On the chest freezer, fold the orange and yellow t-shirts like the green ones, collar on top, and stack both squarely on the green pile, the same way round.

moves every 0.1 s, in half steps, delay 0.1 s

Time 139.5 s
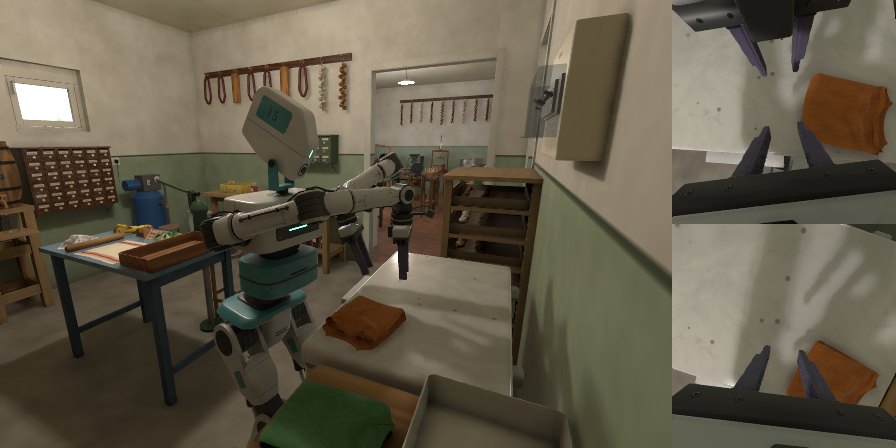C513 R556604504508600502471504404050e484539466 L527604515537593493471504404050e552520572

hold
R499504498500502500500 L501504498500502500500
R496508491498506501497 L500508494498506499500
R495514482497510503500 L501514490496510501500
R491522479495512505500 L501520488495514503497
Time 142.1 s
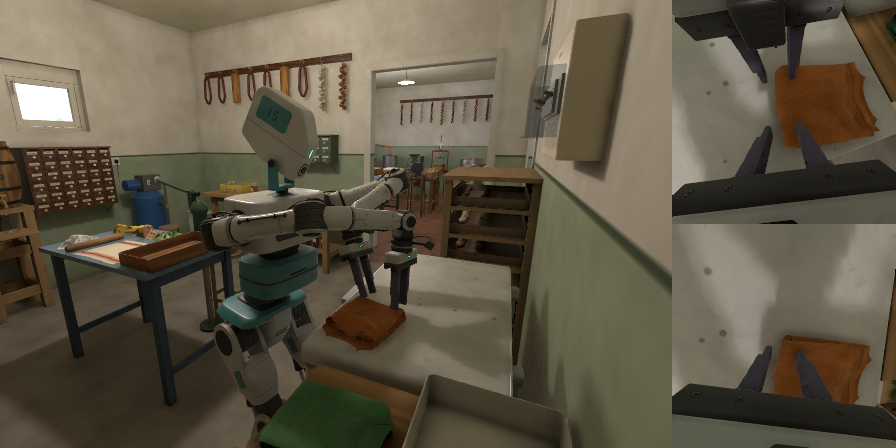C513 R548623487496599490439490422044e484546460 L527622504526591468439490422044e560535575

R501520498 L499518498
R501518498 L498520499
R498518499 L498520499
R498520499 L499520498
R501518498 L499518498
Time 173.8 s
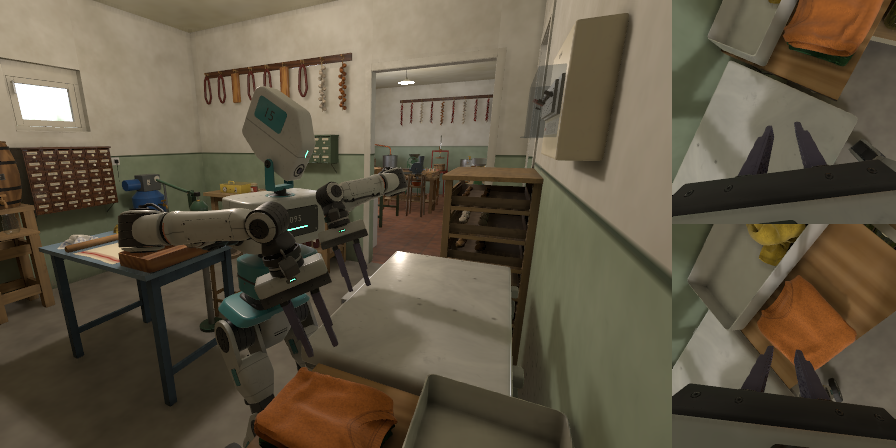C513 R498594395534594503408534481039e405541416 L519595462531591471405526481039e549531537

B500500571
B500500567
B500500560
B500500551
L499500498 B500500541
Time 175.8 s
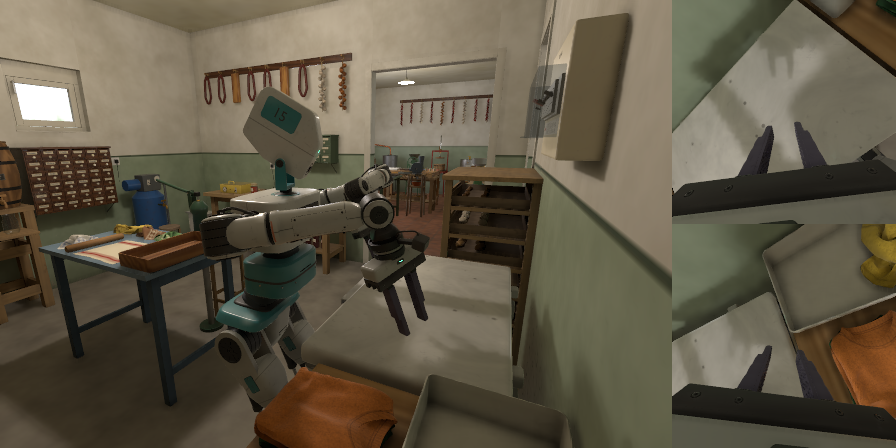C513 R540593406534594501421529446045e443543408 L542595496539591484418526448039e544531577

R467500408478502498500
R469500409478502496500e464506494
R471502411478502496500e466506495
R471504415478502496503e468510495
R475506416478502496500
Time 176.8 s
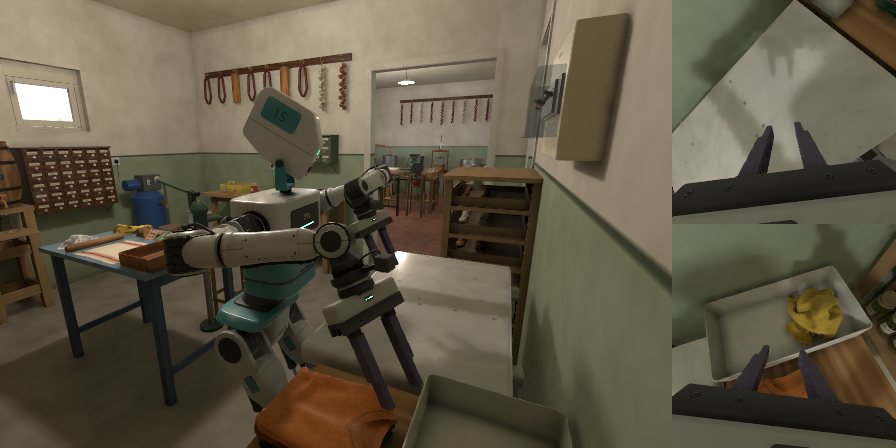C513 R526596359541583462421511440054e427550406 L542595496539591484418526448039e544531577

R486516430476504496500
R489516433478504496503
R491518442480502497500
R493516450483500495500
R497512460487502496500e496500501
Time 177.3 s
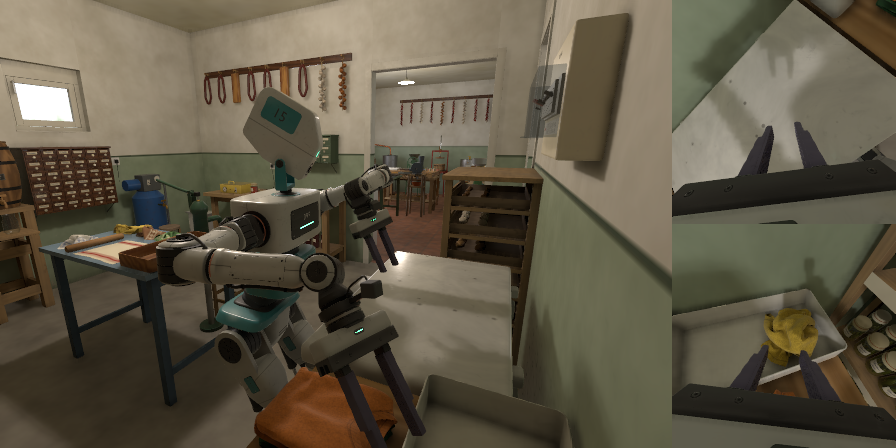C513 R523601342543573446420503440057e424554405 L542595496539591484418526448039e544531577

R498510468488502497503
R499506481490500497500
R497506489
hold
hold
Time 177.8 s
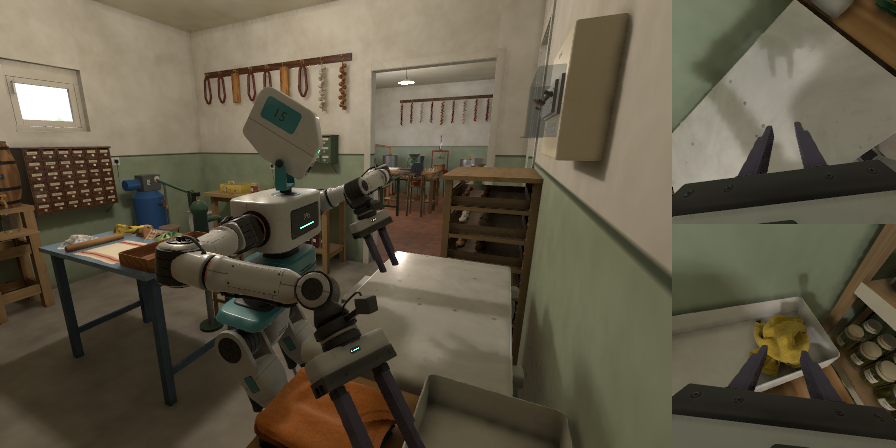C513 R523603337544568441420500440060e424554405 L542595496539591484418526448039e544531577

R502500501
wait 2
R501504498
R504508493
R510516486
R513524483500500500497
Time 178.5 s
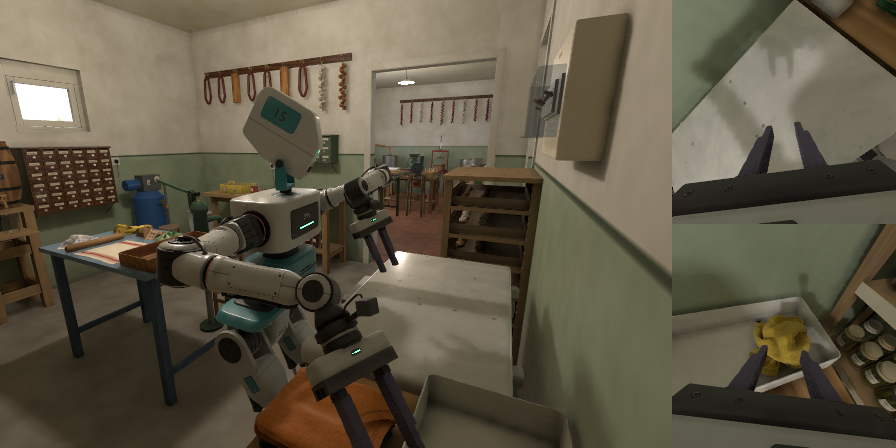C513 R524604336544568442420500440060e426554405 L542595496539591484418526448039e544531577

R516530480
R517532478498500499497
R517530476
R517530476
R517530476
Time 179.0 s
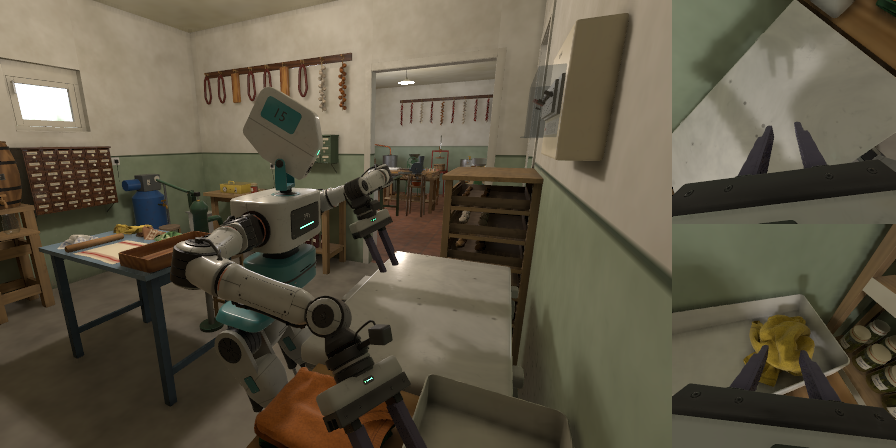C513 R528612330544568441420500440057e433555405 L542595496539591484418526448039e544531577

R517530478
R516528480
R514526481
R511518484
R507510491500500500497
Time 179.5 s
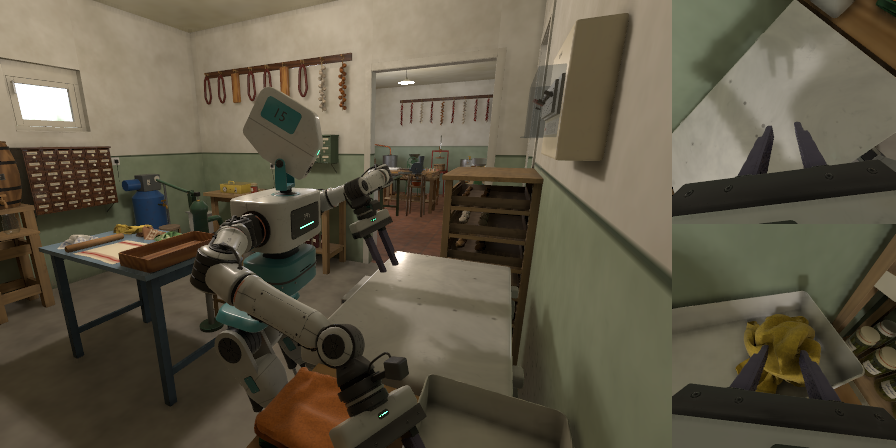C513 R533620324544568441420500440057e443559406 L542595496539591484418526448039e544531577

R503504497500500500496
R501502498500500500509
R500500500
R500500500500500500504
R500500500500500500504
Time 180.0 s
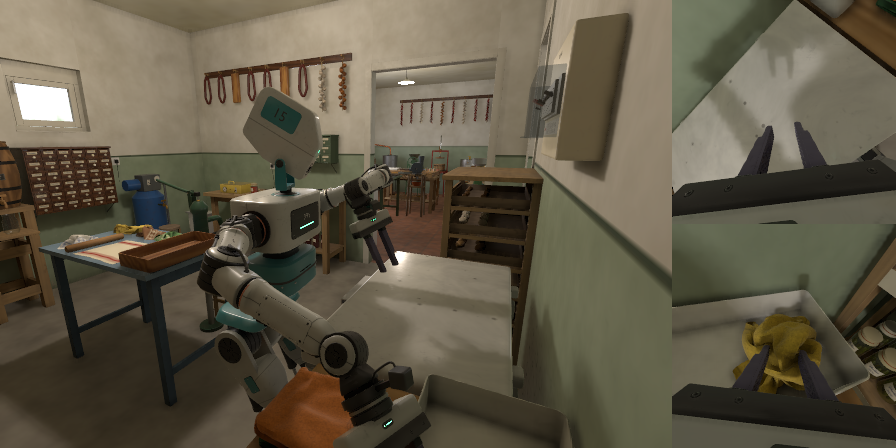C513 R533621323544568441420500440056e444560406 L542595496539591484418526448039e544531577

R500500500500500500504
hold
R500500500500500500497
hold
hold
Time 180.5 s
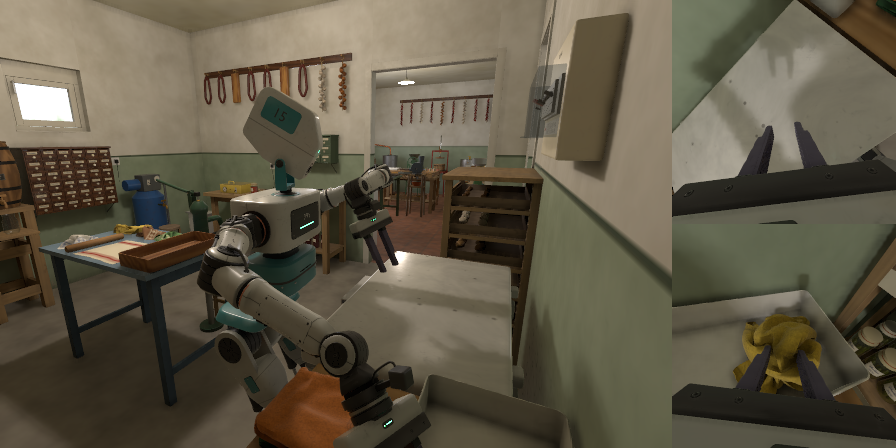C513 R533621323544568441420500440050e444560406 L542595496539591484418526448039e544531577

hold
hold
hold
R500500500500500500494
hold
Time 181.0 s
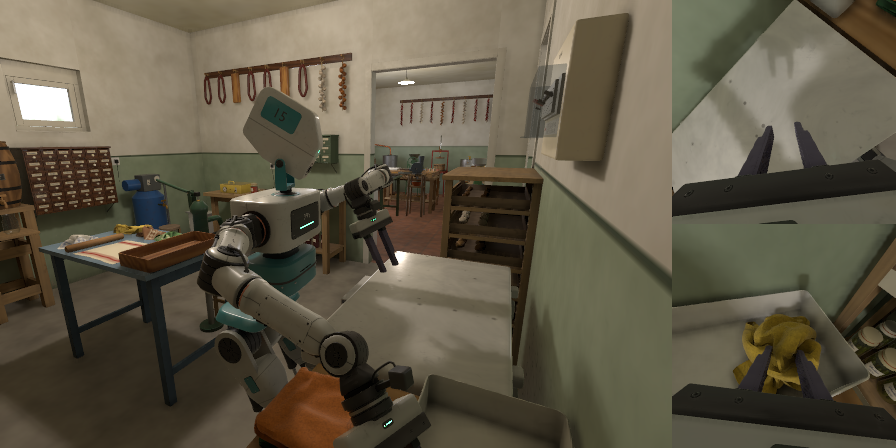C513 R533621323544568441420500440038e444560406 L542595496539591484418526448039e544531577

R501500498500500500497
hold
hold
hold
R500500500500500500494
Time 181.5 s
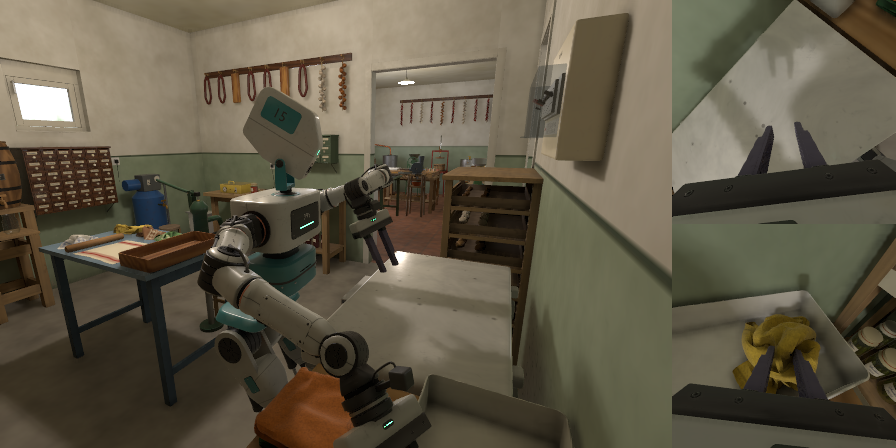C513 R533621322544568441420500440035e445560406 L542595496539591484418526448039e544531577

hold
R500502500500500500496
hold
R500500500
hold
R500500500500500500494
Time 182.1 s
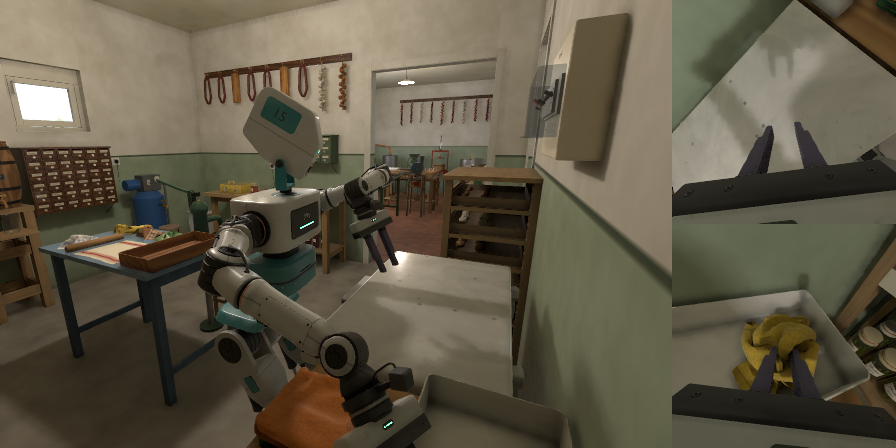C513 R533621323544568441420500440025e445560406 L542595496539591484418526448039e544531577

hold
R500500500500500500496
hold
hold
hold
R500500500500500500495
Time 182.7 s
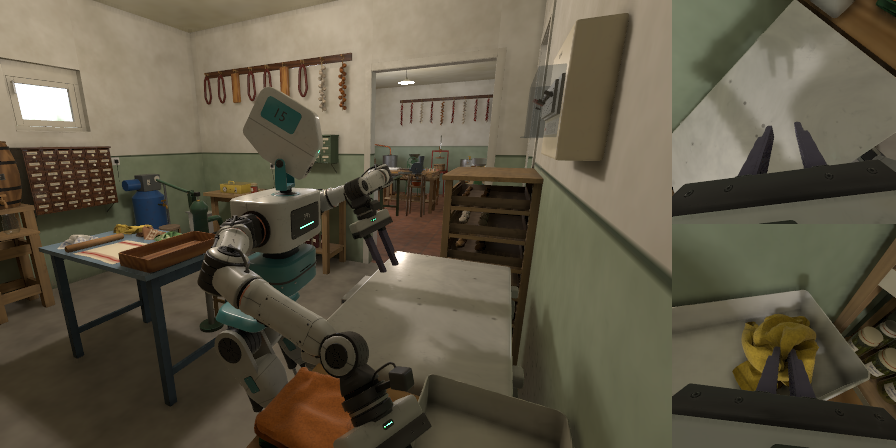C513 R533621323544568441420500440015e445560406 L542595496539591484418526448039e544531577

hold
R501500498500500500497
hold
R502502501500500500497
hold
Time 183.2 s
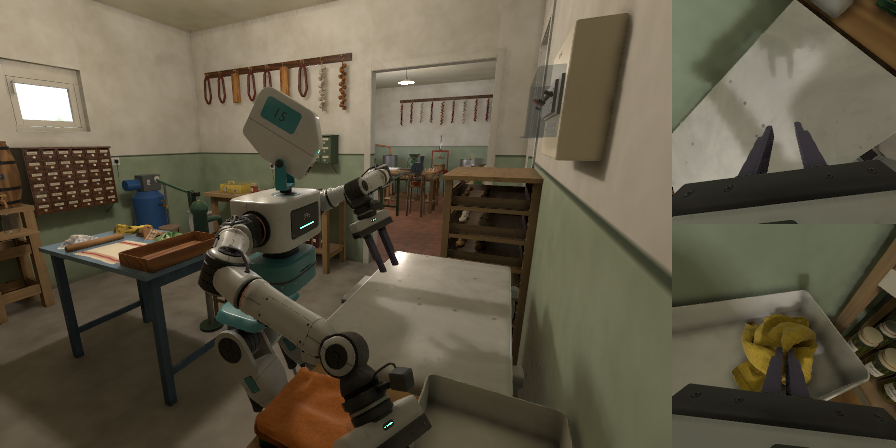C513 R533621322544568441420500440005e445560406 L542595496539591484418526448039e544531577

R500500500
hold
hold
R500500500500500500504
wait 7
R500496500
R500490500
R500482500498500499500
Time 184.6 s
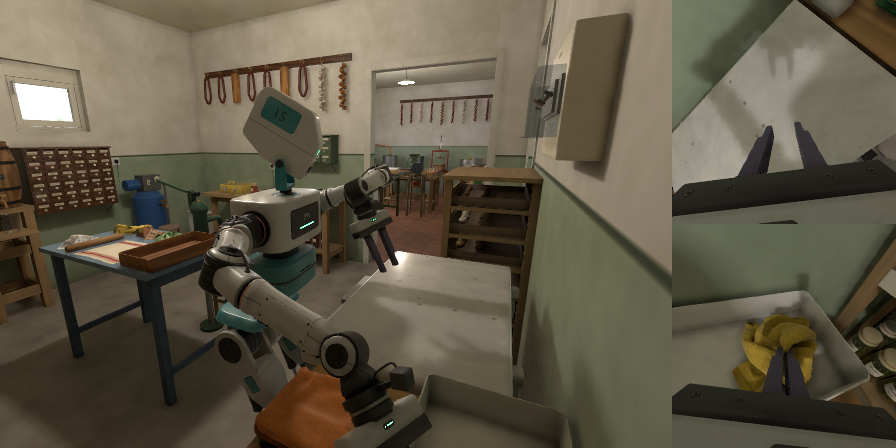C513 R533621322544568441420500440005e445560406 L542595496539591484418526448039e544531577

R499474502497500497500
R499462502497500497500
R499452504497498497500
R498442506495498496500
R497434503493498494500e476476497
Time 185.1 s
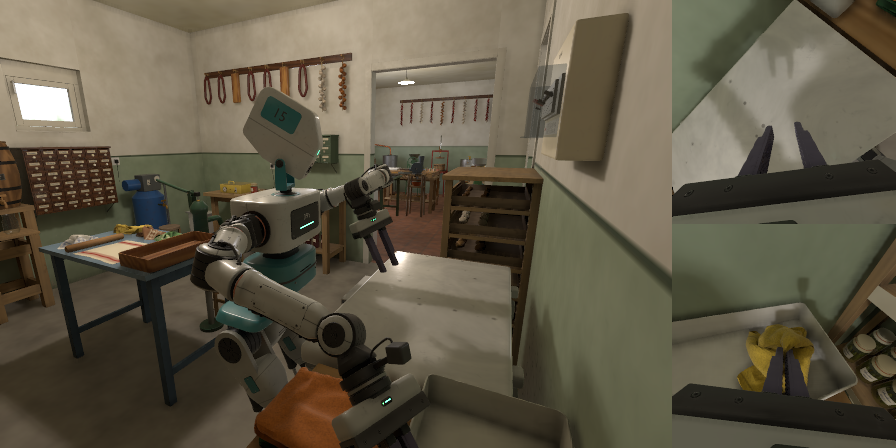C513 R533609323546564439420500440005e440556405 L542595496539591484418526448039e544531577

R500428506493498494500
R500424506493498494500
R500422508493498494500
R498420508493498494500
R500420508491498493500
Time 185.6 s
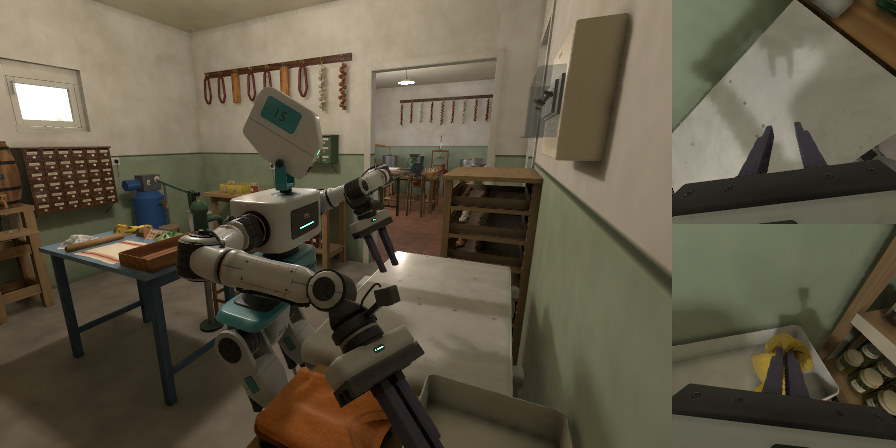C513 R533588325551558436422500438005e433551405 L542595496539591484418526448039e544531577

R500422508491498493500
R500420508493500494500
R499420510493498494500
R501420511491498493500
R499420510491498493500e491482504
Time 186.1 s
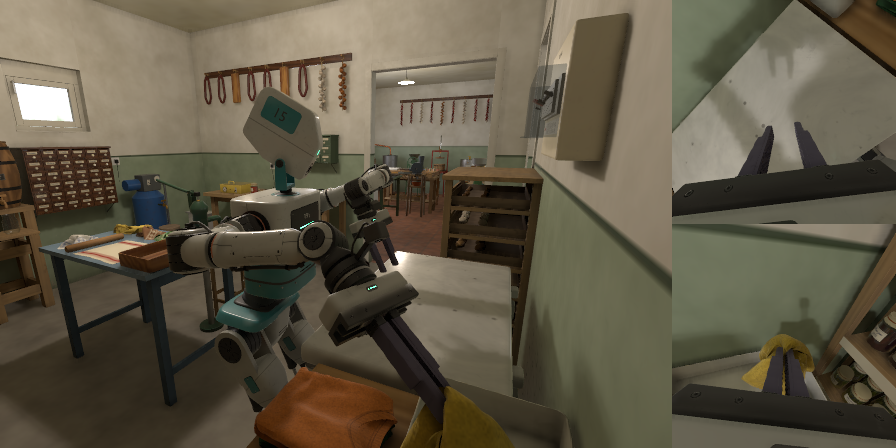C513 R533566328555550433423500437005e430548406 L542595496539591484418526448039e544531577

R501418511493498494500e496476505
R501420513493498494500
R501420513491498493500
R501420513491498493500
R501418513493498494500
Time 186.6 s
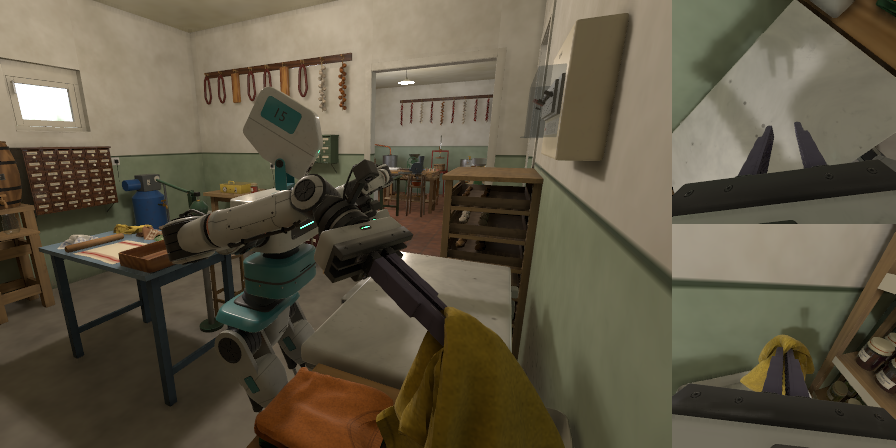C513 R533543331559541431424500435005e429543407 L542595496539591484418526448039e544531577

R501420513493498494500
R500424515493498494500
R500428515493500494500e506474508
R501436511493500496500e508474508
R501446511493498496500e505482505
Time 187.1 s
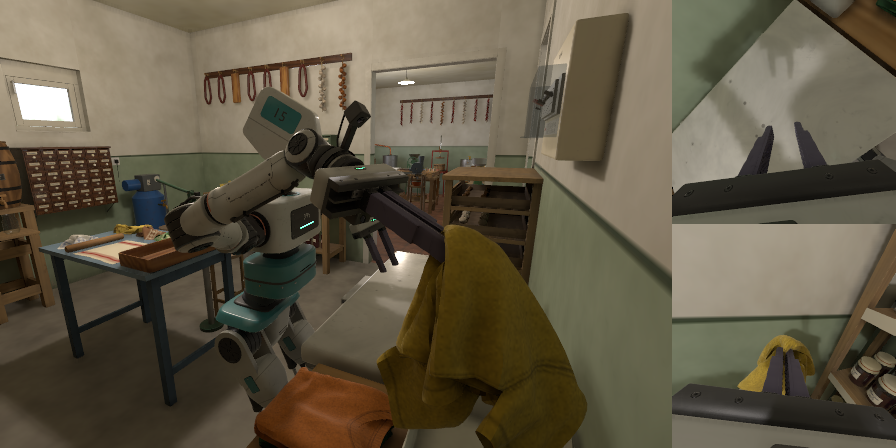C513 R533523335562534429424500434005e431536409 L542595496539591484418526448039e544531577

R500458508
R500468506497500497500
R501478504497500497500
R499486502
hold
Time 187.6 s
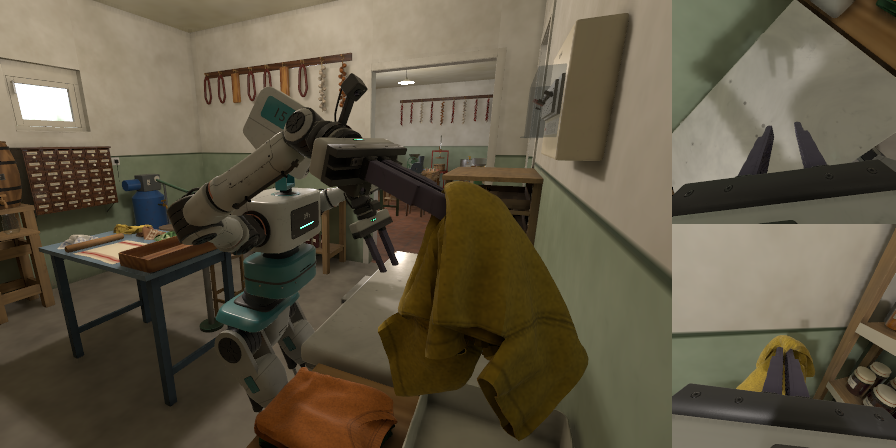C513 R533515337563531429425500434005e432534410 L542595496539591484418526448039e544531577

hold
hold
hold
hold
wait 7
R503498505 L501500502498500499503
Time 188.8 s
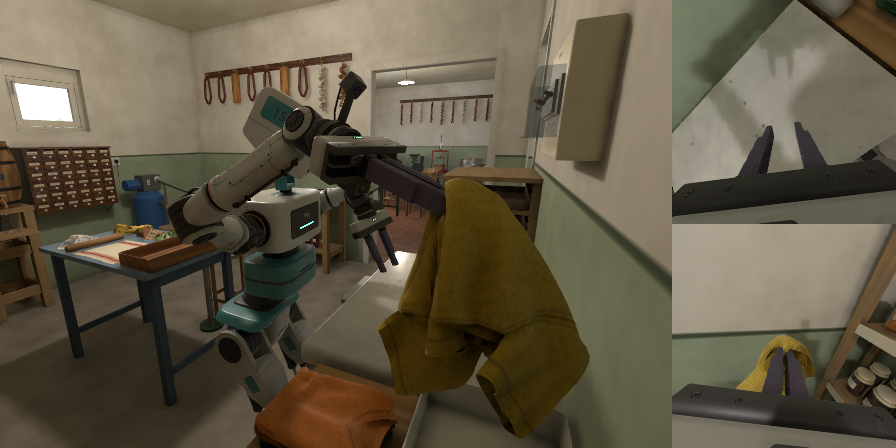C513 R533514336563531429425500434005e432534410 L542595496539591484418526448039e544531577

R504498507500498500500 L503498503498502499505
R508498517500496500500 L506498508496502499500
R510498524500496500500 L509496511494502500506
R514498531500496500500 L513496514492504500500
R520498541500494500500 L516494517490506499500
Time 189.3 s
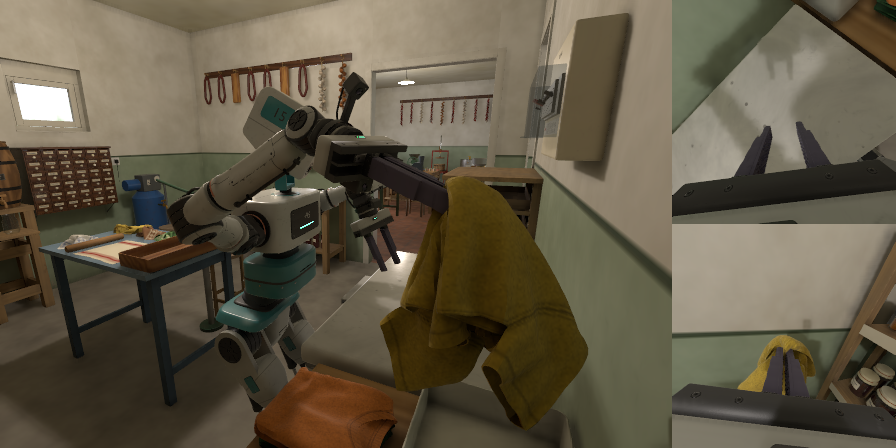C513 R535514341564531430426500432005e432534410 L544594498539590480418524449045e545532580

R524498550502492501500 L519494522488506499500
R524500556502492501500 L521492522484508498504
R528500564499490502500 L524492525482508497500
R529500568501490502500e503488505 L526492528482508497500
R530502573502490501500e503488505 L524494525482510497500
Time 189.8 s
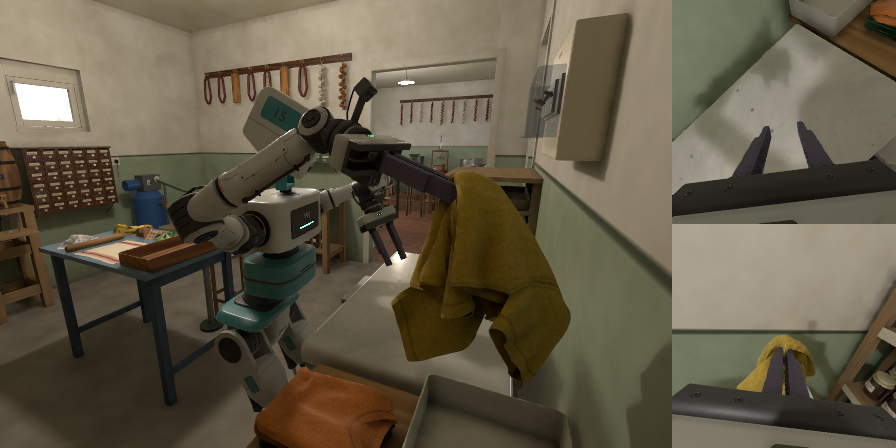C513 R542514358570532436432500426005e432532411 L551592505539584462414518452049e548537602

R527502574500490500500e503492503 L524494525482510499503
R526504571501490502500e505492504 L523494523482508499500
R526504571501488502500e507492504 L523494523482508497500
R526504571502488501500e507492504 L521494522482508497500
R523506573502490501500 L521494520482510499504
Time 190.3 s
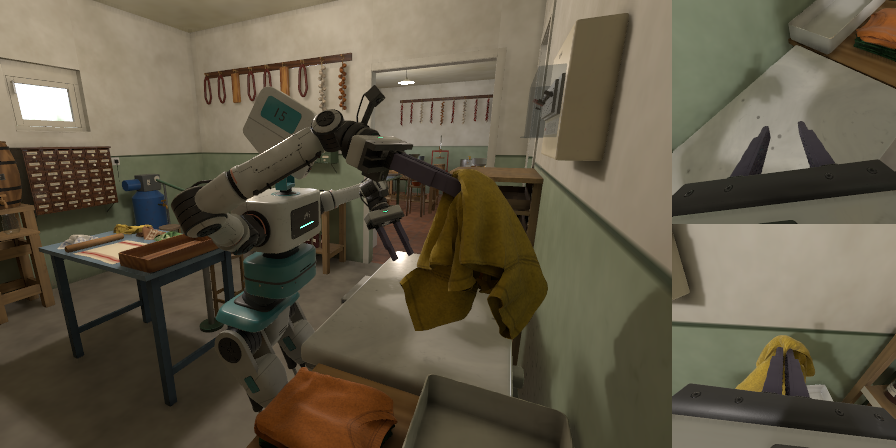C513 R550515378575534443440500420005e434530412 L557590511537575445411512457052e545546622

R523508575499490502500 L520496518482510499500
R523510573499488502500 L520496518480508497500
R522510572502490501500 L519498515480508497500
R519510574502490501500 L519498515482510499503
R519510576501488502500e510486509 L517498513482510499500
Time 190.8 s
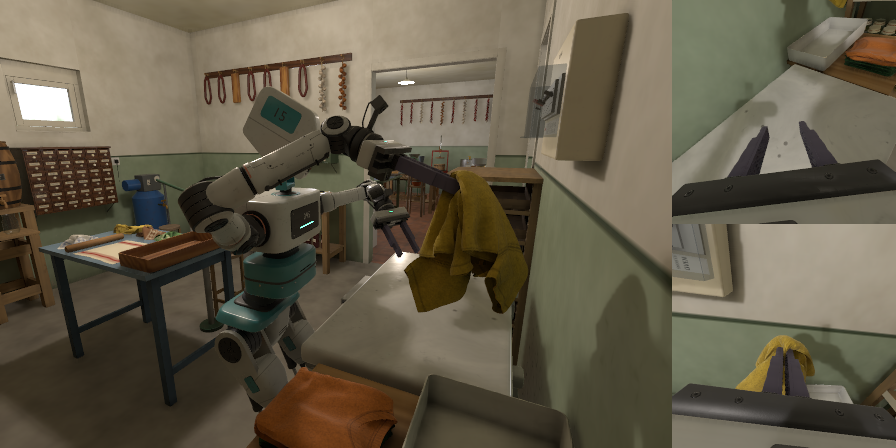C513 R556518399580535450447500415005e437528413 L562589516532563429407506464059e538555639

R519512576501488502500e511482511 L517498513480510497500
R519512576500490500500 L515500512480508497500
R519514576500490500500 L516500511482508499504
R517516575501490502500 L514500510482510499500
R515516575501488502500 L512500508482510497500
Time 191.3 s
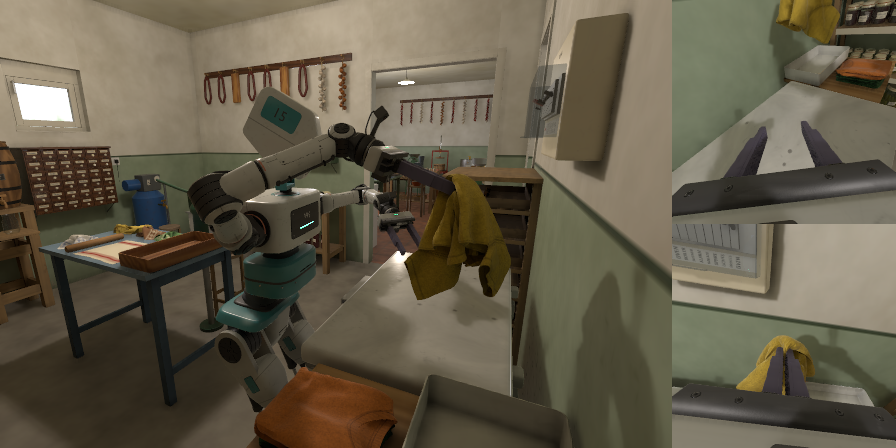C513 R560521418583536458455499411005e441525415 L566589519527550417404502471063e532560647

R512514570502490501500 L511502507482508497500
R511514565502490501500e513486512 L509502505484508498503
R509514557500492500500 L509502505486506498500
R508512548500494500500 L507500504488506499500
R504510536500494500500 L506500502492504500500
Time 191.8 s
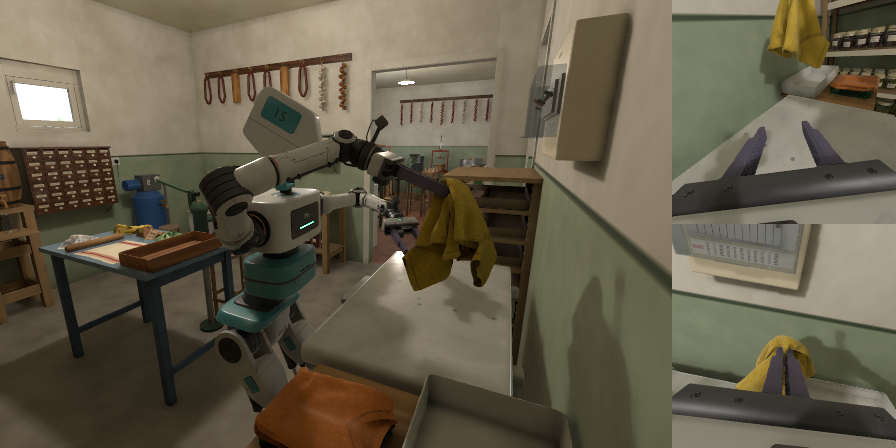C513 R563525436586537465462500407005e445522418 L569589521521536409403500478066e527564652

R505508528 L504502501494502498504
R503504519500496500500 L502502501494502498500
R501502513
hold
hold
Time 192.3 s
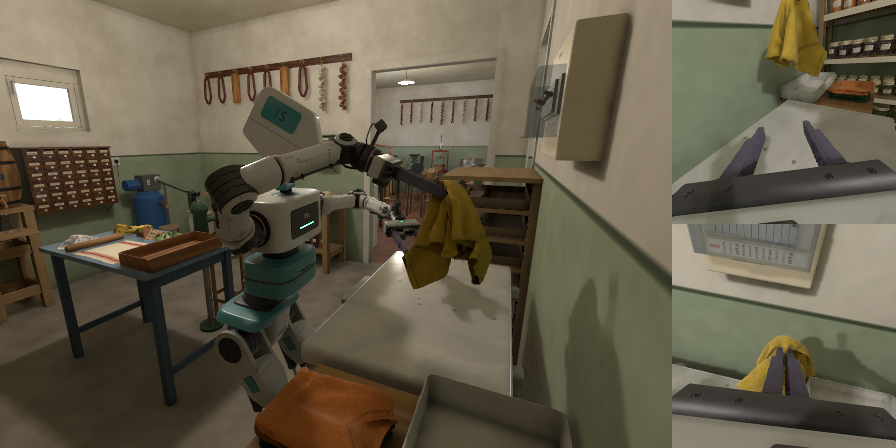C513 R564527442587537468465500406005e448521419 L570590521519531407402500480070e526566652

hold
R502500501
hold
R500500500
hold
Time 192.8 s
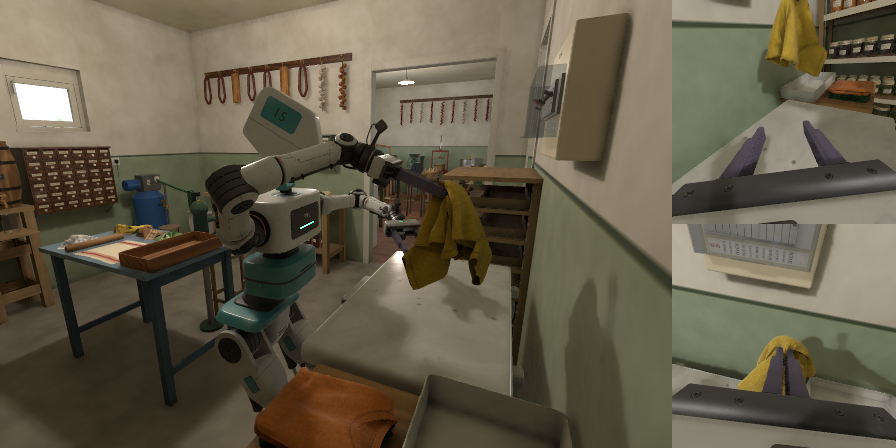C513 R564527442587537468465500406005e448521419 L570590521519531407402500480070e526566652

hold
hold
hold
hold
hold
hold
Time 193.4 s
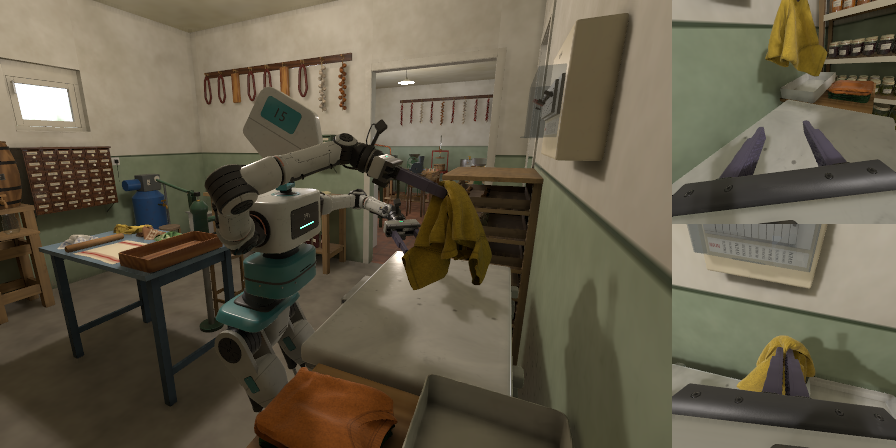C513 R564527442587537468465500406005e448521419 L570590521519531407402500480070e526566652

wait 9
R499500502501500502500
R498502501501498504500
R497502503498496506500
R497502503497496510500
R495504505499494512500
R495504505496492513500
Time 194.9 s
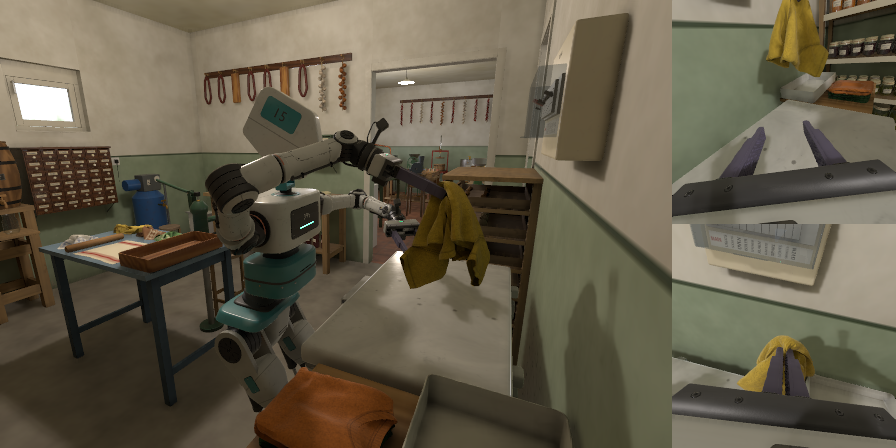C513 R564528442585542469467497406005e448520420 L570590521519531407402500480070e526566652

R493506502494492515500
R494506507493490517500
R494506507493490519500
R492506506493488519500
R492506506493488519500
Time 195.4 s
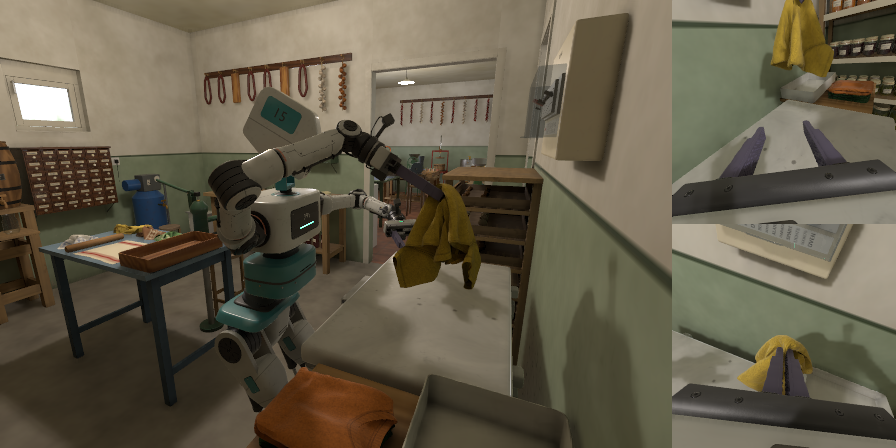C513 R562529443580553473476488404005e449519421 L570590521519531407402500480070e526566652

R493506504491488518500
R495506505491486516500
R494508507491484516500
R494508507491484518500
R495506505491484518500
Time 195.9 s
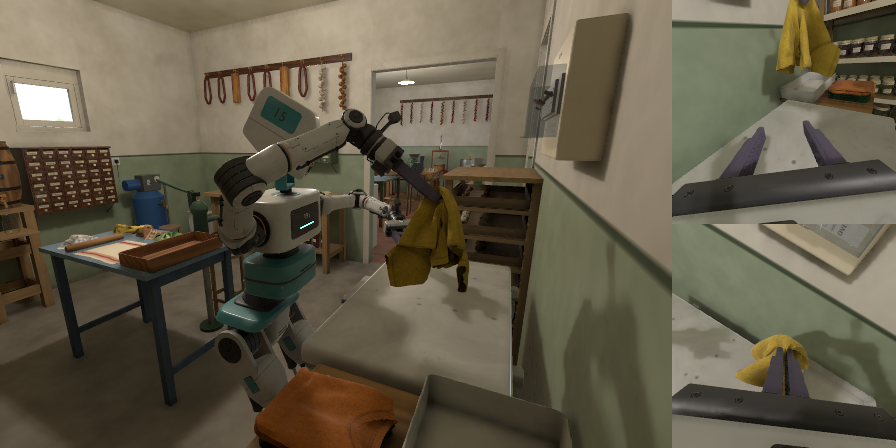C513 R560531445573566479494477403005e453517424 L570590521519531407402500480070e526566652

R494506507491484518500
R492508506491484518500
R493506504491482518500e509490513
R495506505491480518500
R492506506491480516500
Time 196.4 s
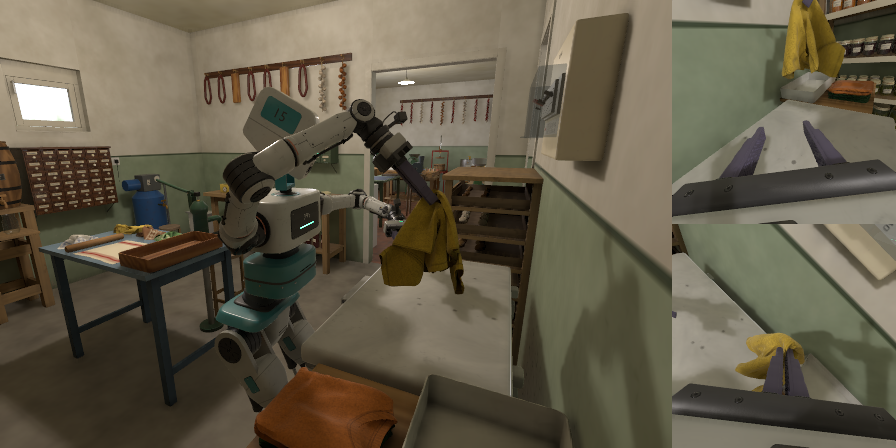C513 R558533447564575484512469406005e455515426 L570590521519531407402500480070e526566652

R492508506491480516500
R495506505491480518500
R494506507491480518500
R494506507491478516500
R492506506491478516500
